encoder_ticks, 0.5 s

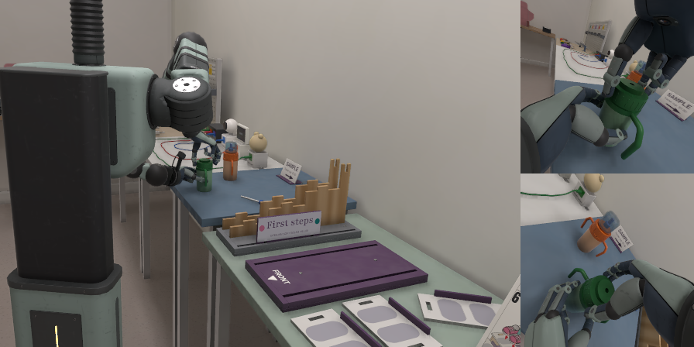R joints 117 -8 27 82 58 -13 49, 572 -165 100, 0 0 -100, 54 -84 0, 60, tips 13 3 105, 21 75 105, 6 76 105, -8 34 49. L joints 74 -1 50 73 -24 51 -1, 568 -158 45, 38 -86 -34, -91 -41 0, 47, tips 13 -9 104, 20 -69 105, 5 -69 105, -9 -36 47. Torso joints 755. Base. Camera -948 -432 516, 96 5 -28, 7 -100 5
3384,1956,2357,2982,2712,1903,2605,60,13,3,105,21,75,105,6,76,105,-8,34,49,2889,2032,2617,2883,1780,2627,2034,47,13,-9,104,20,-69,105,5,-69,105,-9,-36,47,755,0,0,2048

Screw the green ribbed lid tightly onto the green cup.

3492,2163,2239,3216,2210,2183,1921,63,13,1,105,20,77,105,6,77,105,-8,33,55,2890,2033,2619,2885,1782,2626,2034,32,14,-39,97,19,-54,103,5,-54,102,-9,-36,47,754,0,0,2048
